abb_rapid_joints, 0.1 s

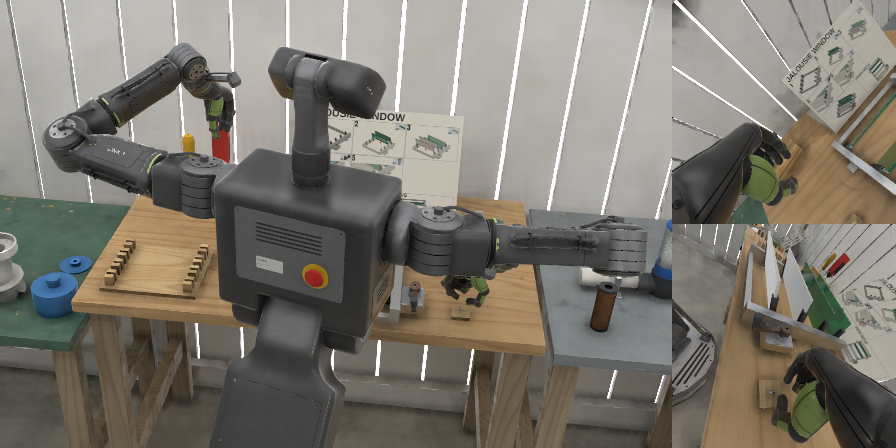R joints 86 69 -118 113 106 -31 -49, 371 -222 29, 2 0 -100, 25 97 1, 7, tips 17 31 106, 18 63 108, 6 43 75, -10 40 67, -21 39 60. L joints 84 87 -61 117 82 -79 30, 420 395 301, 0 0 -100, -100 0 0, 26, tips 15 -26 125, 21 -67 125, 4 -67 125, -13 -68 122, -28 -70 109. Torso joints 444. Base. Camera -1128 -482 1134, 80 30 -52, 37 -93 3
T_ROB_R: MoveAbsJ [86.2,68.5,-117.6,113.2,105.7,-31.2,-48.9], vmax, fine, tool0;
T_ROB_R: g_MoveTo 7.2;
T_ROB_R: Set_thumb [17.2,31.1,106.4];
T_ROB_R: Set_index [17.8,63.4,107.9];
T_ROB_R: Set_middle [6.2,43.3,74.7];
T_ROB_R: Set_ring [-9.9,40.1,66.6];
T_ROB_R: Set_little [-20.9,38.7,59.9];
T_ROB_L: MoveAbsJ [84.3,87.3,-60.8,117.0,82.1,-79.1,29.7], vmax, fine, tool0;
T_ROB_L: g_MoveTo 26.0;
T_ROB_L: Set_thumb [15.0,-26.2,124.7];
T_ROB_L: Set_index [21.3,-67.5,125.3];
T_ROB_L: Set_middle [3.7,-67.0,125.1];
T_ROB_L: Set_ring [-13.0,-67.9,121.7];
T_ROB_L: Set_little [-27.7,-69.6,109.5];
Set_torso [443.6];
Set_base [0.0,0.0,0.0];

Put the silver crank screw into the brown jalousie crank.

T_ROB_R: MoveAbsJ [85.3,68.0,-117.8,112.9,105.2,-30.2,-48.9], vmax, fine, tool0;
T_ROB_R: g_MoveTo 7.5;
T_ROB_R: Set_thumb [17.3,31.3,105.6];
T_ROB_R: Set_middle [6.2,43.6,75.1];
T_ROB_R: Set_ring [-10.0,39.4,66.0];
T_ROB_R: Set_little [-20.6,38.7,59.9];
T_ROB_L: g_MoveTo 25.9;
T_ROB_L: Set_thumb [15.1,-26.0,124.7];
T_ROB_L: Set_little [-27.7,-69.8,109.5];
Set_base [-0.2,0.1,0.0];
